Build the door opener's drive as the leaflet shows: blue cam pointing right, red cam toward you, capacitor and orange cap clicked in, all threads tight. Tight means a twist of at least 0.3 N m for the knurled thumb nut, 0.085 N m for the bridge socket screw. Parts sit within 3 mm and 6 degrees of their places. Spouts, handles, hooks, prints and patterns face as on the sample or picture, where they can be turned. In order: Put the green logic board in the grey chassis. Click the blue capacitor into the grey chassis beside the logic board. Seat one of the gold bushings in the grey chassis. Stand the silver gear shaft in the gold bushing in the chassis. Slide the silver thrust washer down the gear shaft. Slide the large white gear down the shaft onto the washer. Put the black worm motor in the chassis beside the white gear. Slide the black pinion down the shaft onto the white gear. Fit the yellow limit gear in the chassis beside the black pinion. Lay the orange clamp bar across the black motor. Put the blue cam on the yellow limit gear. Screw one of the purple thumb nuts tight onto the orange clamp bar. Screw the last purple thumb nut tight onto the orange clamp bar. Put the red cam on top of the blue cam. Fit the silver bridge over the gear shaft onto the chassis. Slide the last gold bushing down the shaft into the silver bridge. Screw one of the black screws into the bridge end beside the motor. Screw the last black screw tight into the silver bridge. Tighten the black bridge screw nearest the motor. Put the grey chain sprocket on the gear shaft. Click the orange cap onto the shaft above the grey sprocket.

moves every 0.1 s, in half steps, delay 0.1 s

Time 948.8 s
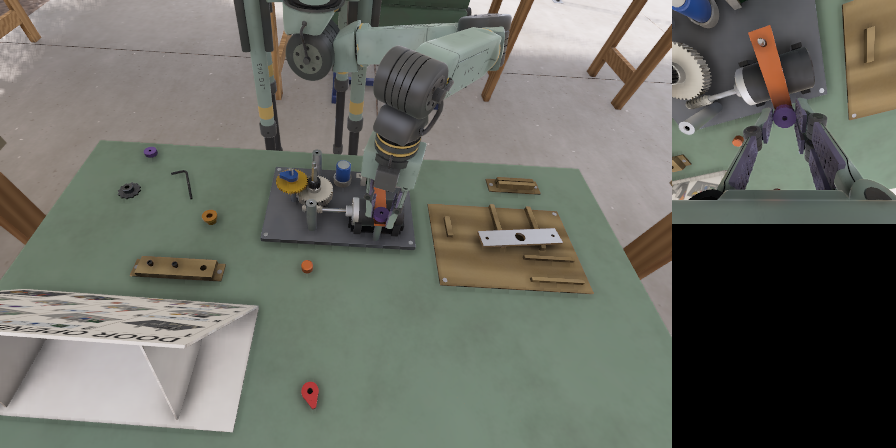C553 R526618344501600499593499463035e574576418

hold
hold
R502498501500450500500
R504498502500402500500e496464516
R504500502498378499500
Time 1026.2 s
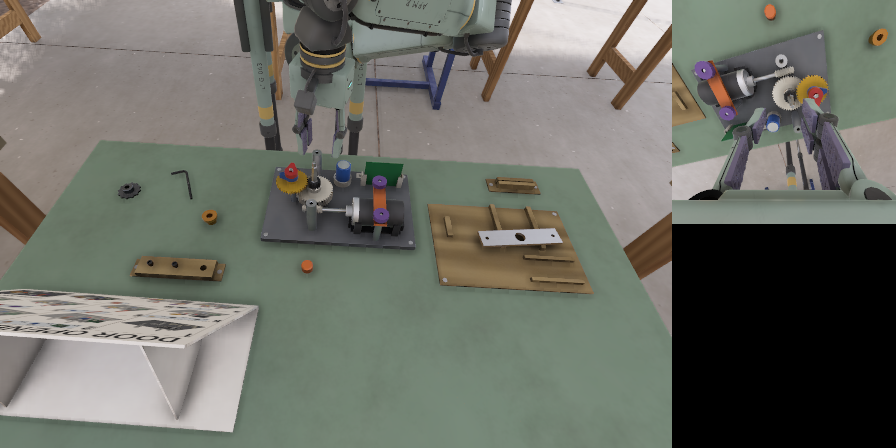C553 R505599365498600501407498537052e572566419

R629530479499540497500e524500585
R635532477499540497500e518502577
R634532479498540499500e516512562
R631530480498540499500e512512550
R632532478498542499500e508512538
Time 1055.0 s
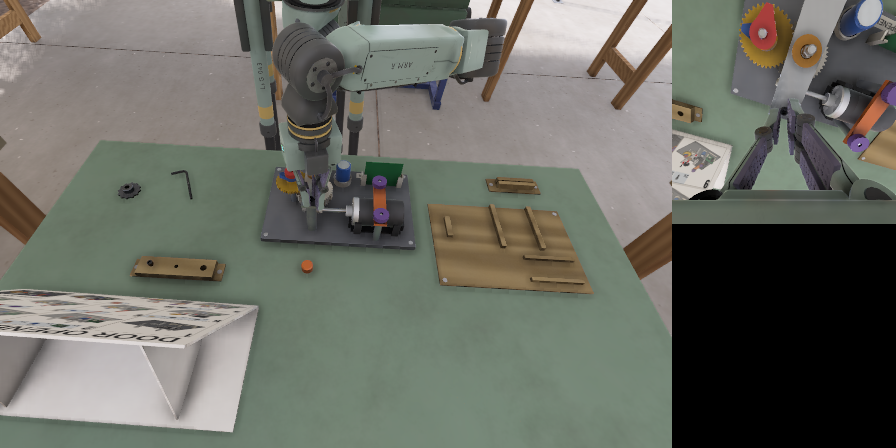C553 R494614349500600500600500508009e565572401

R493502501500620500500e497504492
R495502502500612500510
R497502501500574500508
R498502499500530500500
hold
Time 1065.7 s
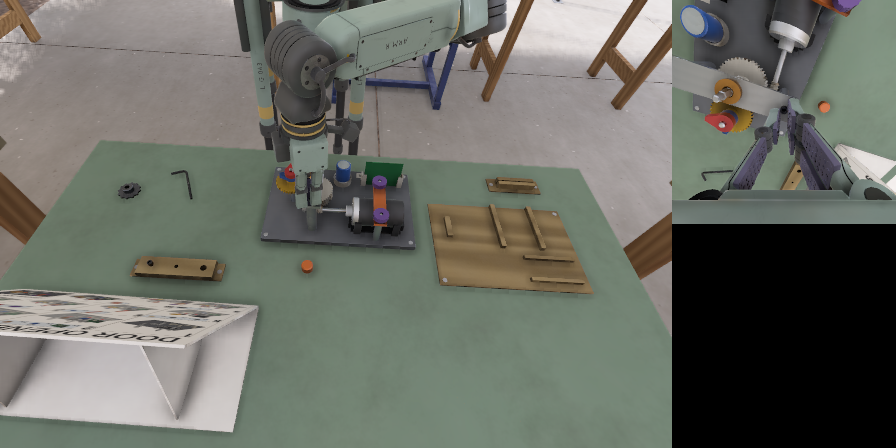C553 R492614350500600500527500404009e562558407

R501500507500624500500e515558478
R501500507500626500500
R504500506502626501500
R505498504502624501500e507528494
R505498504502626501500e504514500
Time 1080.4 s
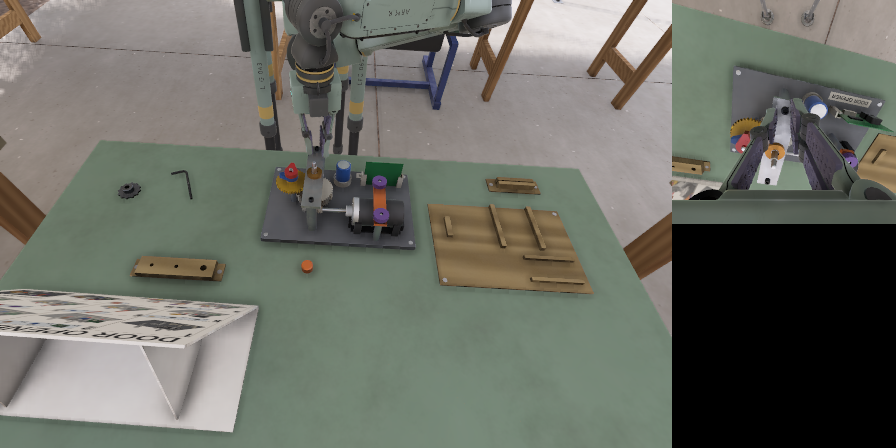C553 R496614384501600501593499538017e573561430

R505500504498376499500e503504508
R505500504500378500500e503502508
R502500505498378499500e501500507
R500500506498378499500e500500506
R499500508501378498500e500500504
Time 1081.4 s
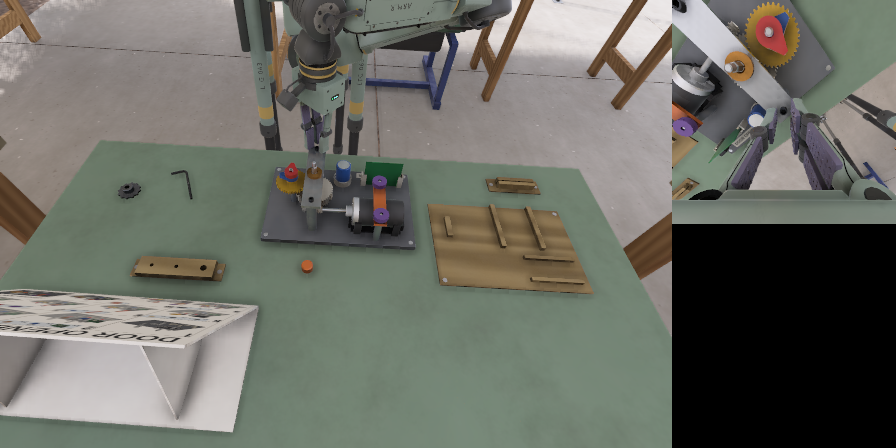C553 R496614387500600500416500554017e573561432

R493500501501376498500e496492494
R494500500501378498500e498500488
R494500498498374499500e498506488
R495500496498378499500e499500493
R495500496498376499500e497502490
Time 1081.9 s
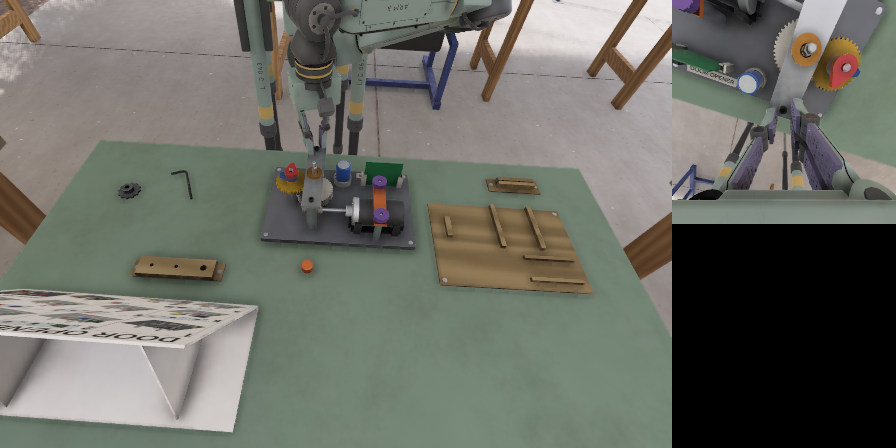C553 R494614387500600500413501450017e573560430

R495502496501376498500e498502488
R496504494500376500500e491480505
R498502495498382499490e492476510
R499500497499428497500
R501502498500470500500
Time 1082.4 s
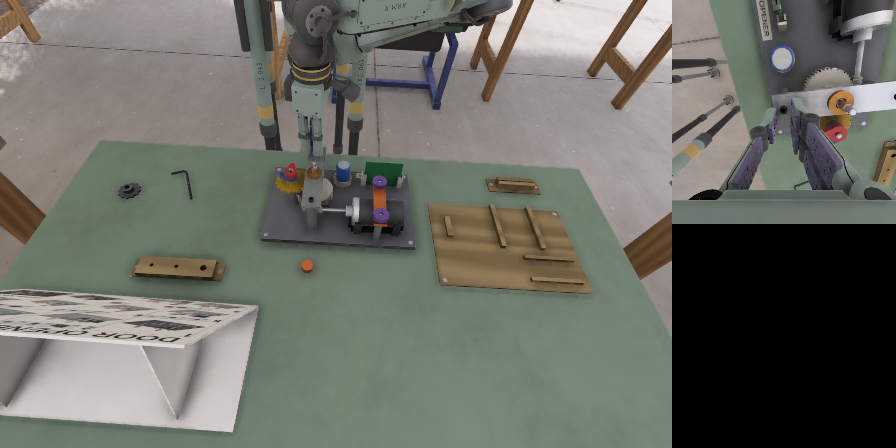C553 R493614386500600500492500400016e572557430

hold
hold
hold
R500500500500500500497
hold
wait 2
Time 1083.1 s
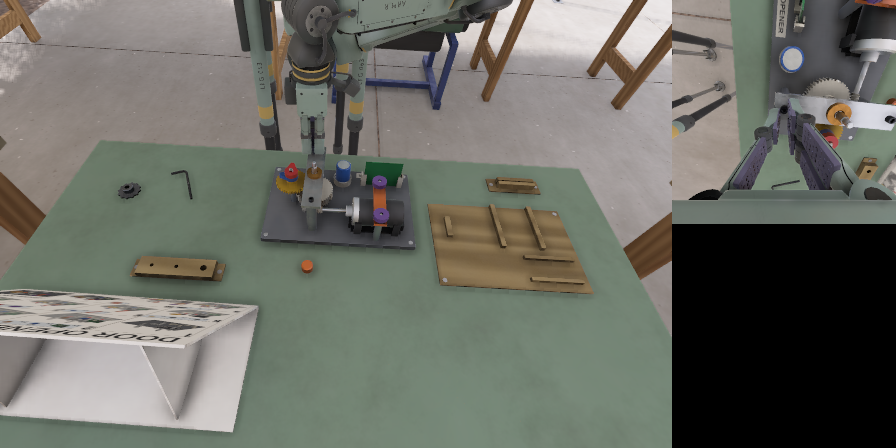C553 R493614386500600500506500400009e571557431

hold
R503500503500548500500e510540476
R504500506502598501500
R506500507502622501500
R507500505500620500500e511554472
R507500503500622500500e505522493
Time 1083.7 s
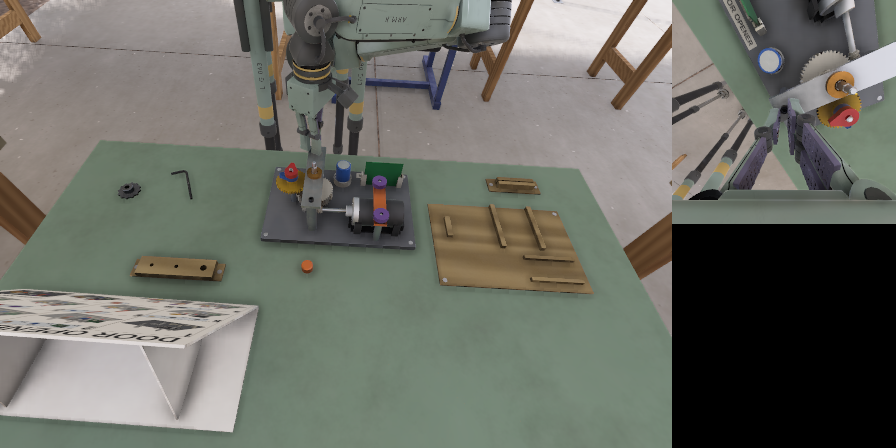C553 R494614387500600501443501418009e574568424

R507500503500622500500e505504509
R508500501500624500500e503502508
R509500499502622501500e503502508
R508500497502624501500e502502505
R506500496501622503500e502504505
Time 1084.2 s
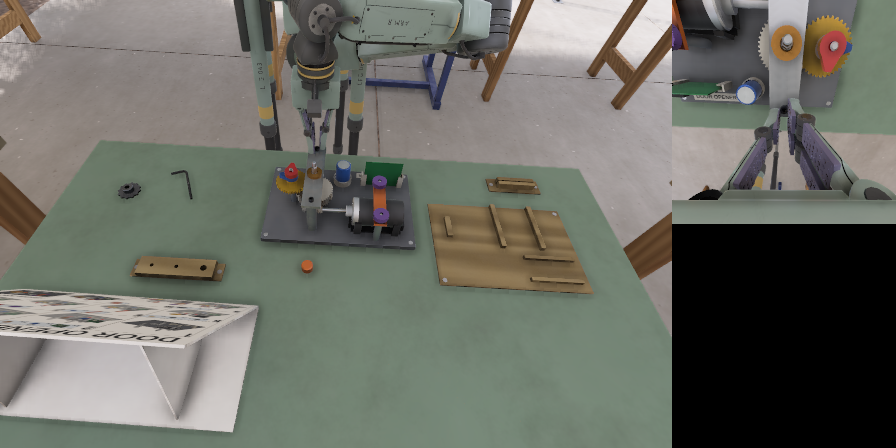C553 R496614388501600501402500522009e576572424

R507500494499622502500e501502507
R505500493499624502500e499494508
R503500493499622502500e497490507
R501500492501622503500e499496502
R499500493502622501500e500498496
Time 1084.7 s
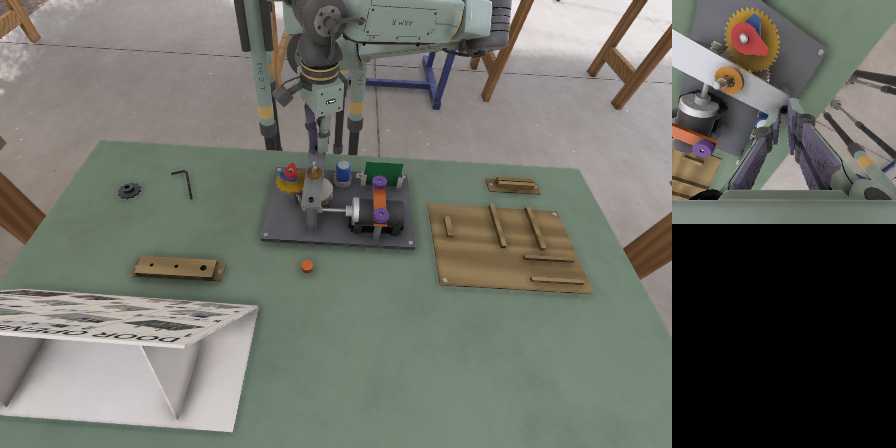C553 R497614386501600501475499597009e576571426

R497500492502622501500e499500491
R496500494501624503500e498498495
R493500495501622503500e498498495
R493500497501624503500e498498495
R492498499501622503500e497500492
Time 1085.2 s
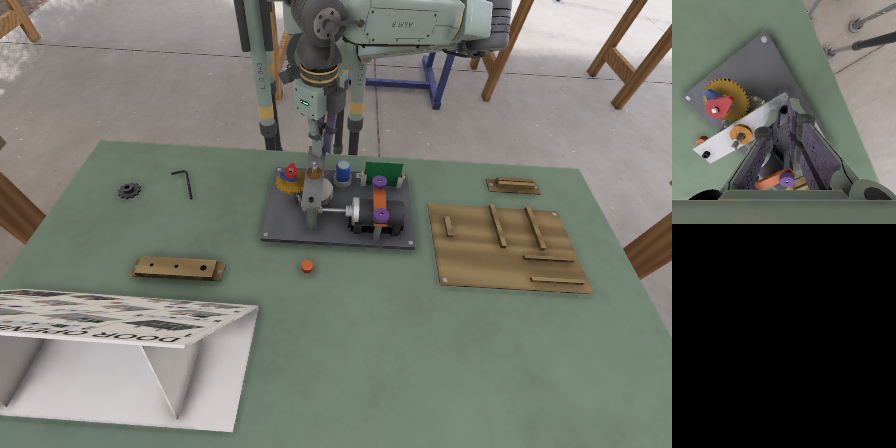C553 R497615384501600500574499567009e575571424

R491498501502622501500e499506487
R493498501502624501500e498504488
R492498503502624501500e498496495
R493498506504622502500e498496495
R493498506504624502500e502514486
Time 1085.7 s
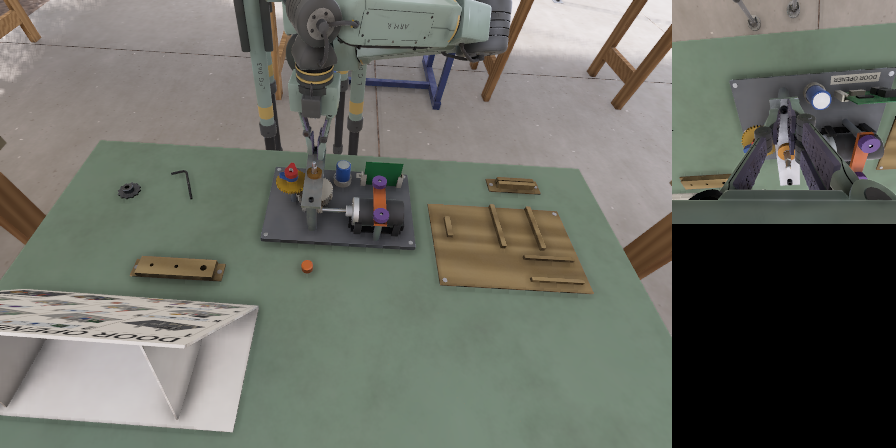C553 R495615384501600500594499466009e574571422

R495498507502616501507e499538470
R498498506502574501500
R500498504502530501500
hold
R500500500500500500500
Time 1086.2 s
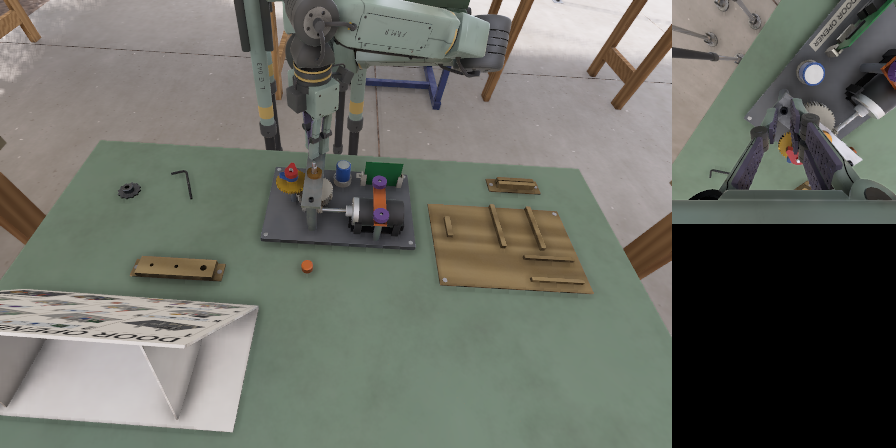C553 R494614385500600501562500422016e575577417

hold
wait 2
R501498498500452500500
R503496497500404500500e497438544
R505496498499378497500
R507498499498378499500
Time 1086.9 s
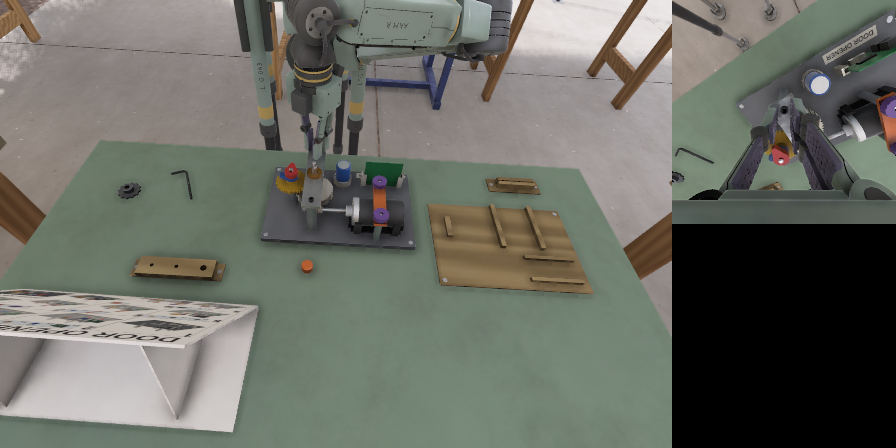C553 R495614384501600501594500465016e574567424

R507500499498378499500e492454540
R508500501500378500500e500486522
R506500502500378500500e501496513
R506500502498378499500e501496513
R504500506498380499500e502498512
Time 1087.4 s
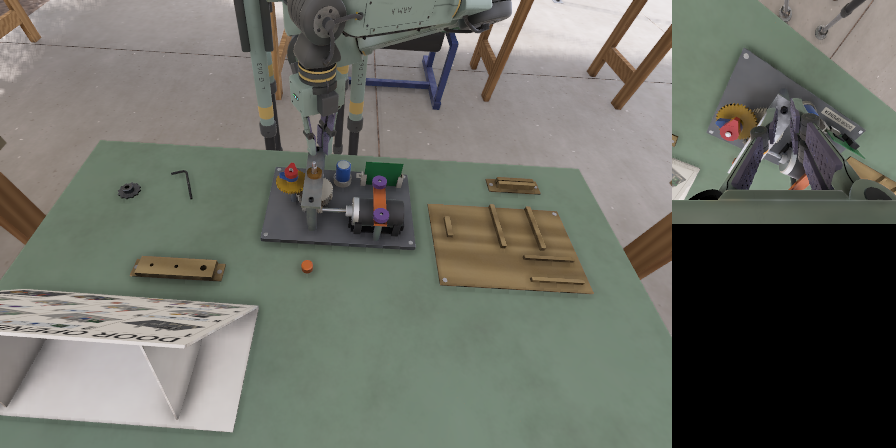C553 R496614384501600501574499567016e573561431

R504500506498378499500e503502508
R501500507500374500500e502504505
R500500506500378500500e501506503
R500500506501376498500e502504501
R500500506499376497500e500500500
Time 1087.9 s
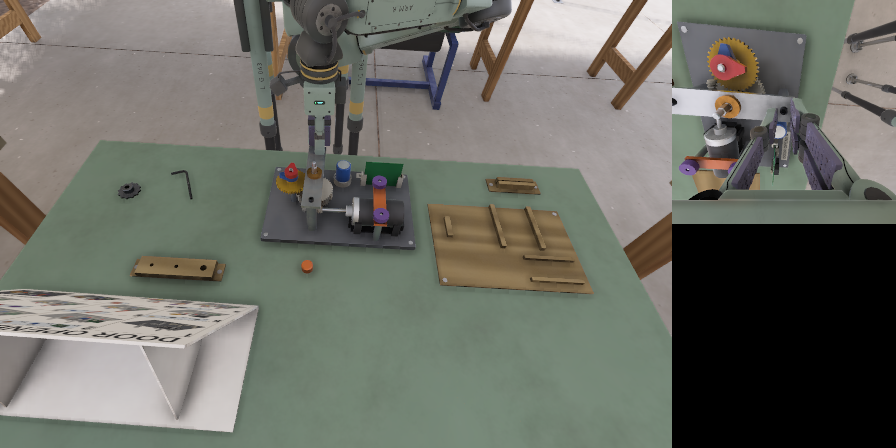C553 R497614386500600501475499597016e574561432

R497500507498376499500e497498501
R495500507498376499500e499496502
R494500504500378500500e498496499
R493500501500378500500e497496497
R494500500500376500500e495494496
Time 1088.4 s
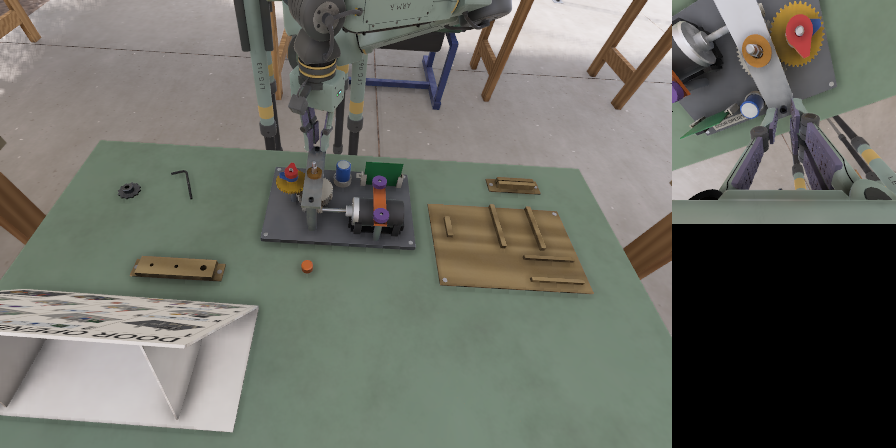C553 R496614387500600501402500521016e573560432

R494500500499378497500e497496492
R494500498499380497500e499502487
R495500496498378499500e500510485
R496500494498378499500e502508486
R495502496500376500500e499506487
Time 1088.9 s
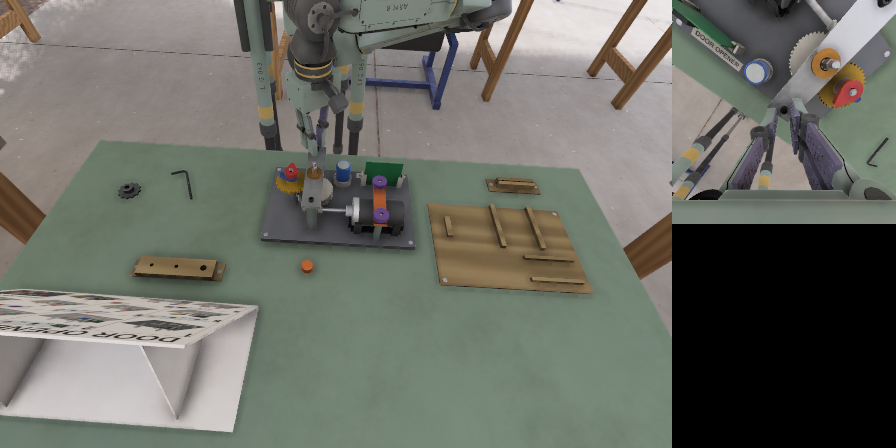C553 R494614387501600500435501424016e573561429

R496502494500374500500e491478507
R498504495500386500491e485462520
R499502497499426497500e490472513
R501500498
R501500498500496500500
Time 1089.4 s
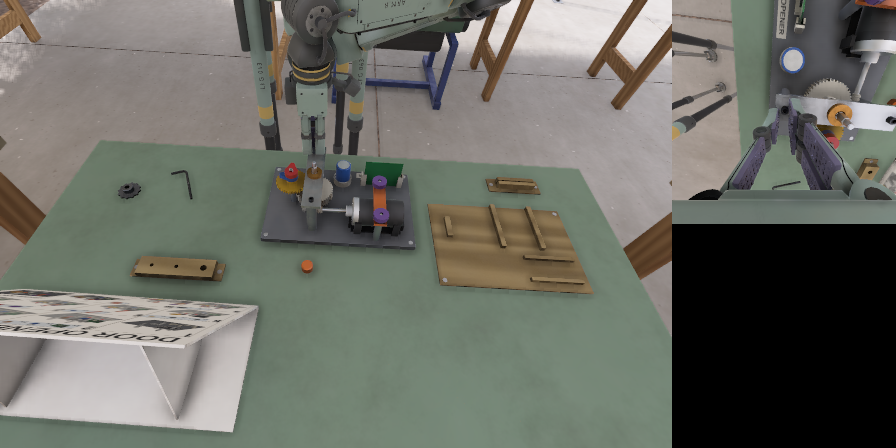C553 R494614386501600501507500400010e571556431

hold
hold
R500500500500500500497
hold
hold
hold
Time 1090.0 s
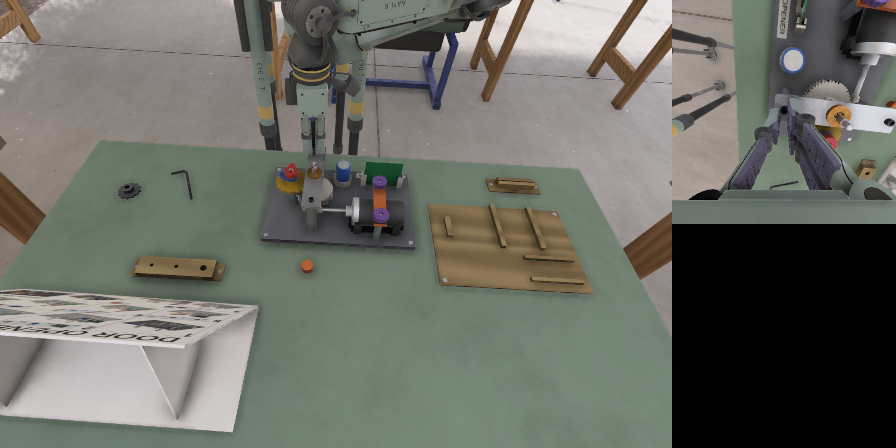C553 R494614386501600501507501400009e571556431

hold
R500500504500550500500
R501500507500598500500
R503500508502622501500e522584451
R504500506502622501500e515566463
R507500505502622501500e509538484
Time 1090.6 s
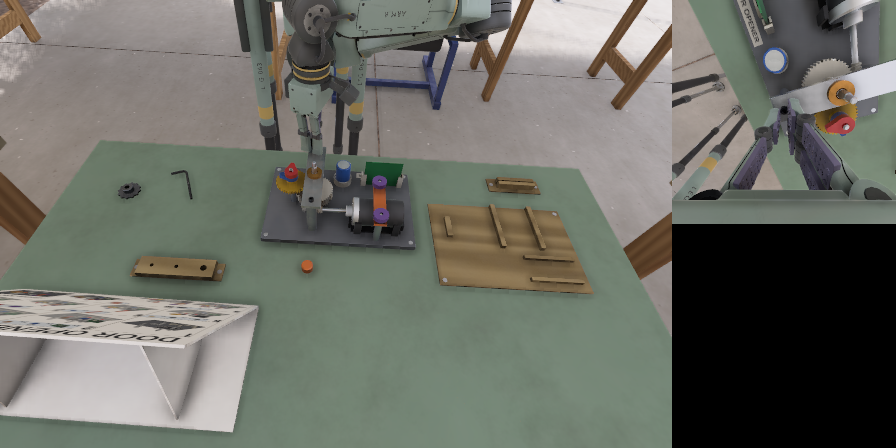C553 R494614387501600500445501416009e574570423

R507500505501622503500e505514504
R507500503502622501500e503504508
R508500501502624501500e503504508
R507498499502624501500e502502505
R507498499502622501500e503500508
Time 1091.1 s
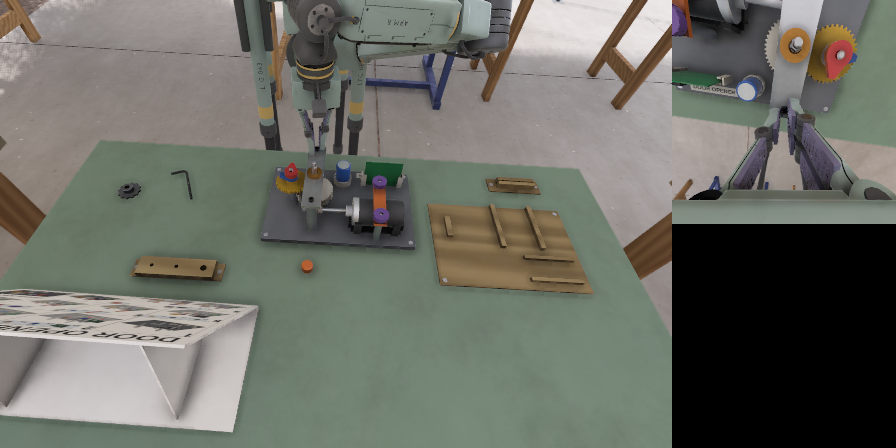C553 R496615387501600501401501510009e576572424

R506498496501622503500e500498506
R504498495501624503500e501498507
R504498495502622501500e501498503
R502498494500624500500e500498500
R500498494500624500500e500500496
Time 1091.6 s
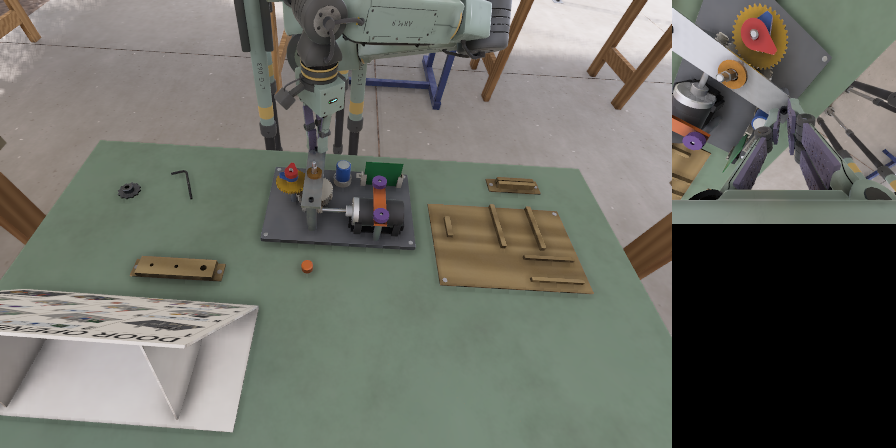C553 R497615386500600501452499588009e576572425

R499498493501624503500e499498497
R498498495501626503500e496494498
R496498494501624503500e497490501
R495498496502624501500e497498490
R494498498502622501500e496500488
